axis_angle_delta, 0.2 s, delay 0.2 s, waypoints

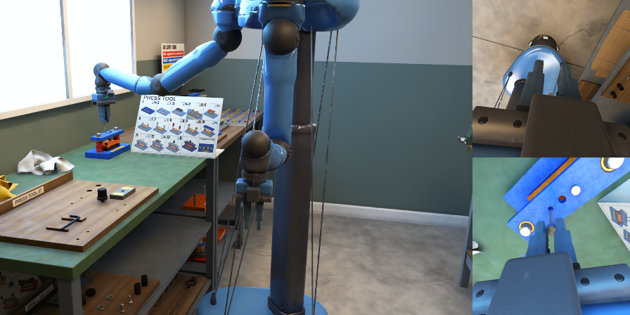R 505 -664 1017, 0 1 -100, -92 -40 0, 12. L 271 452 897, 0 0 -100, 87 -50 0, 21. Base. Camera 783 1491 1376, -39 -89 -24, -92 40 2

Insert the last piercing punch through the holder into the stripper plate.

right position: 0.0 0.0 -0.8; rotation: -0.99 -0.12 -0.01 0.5; gripper: 0.0
left position: 0.0 -0.1 -0.1
base: 0.0 0.0 0.0
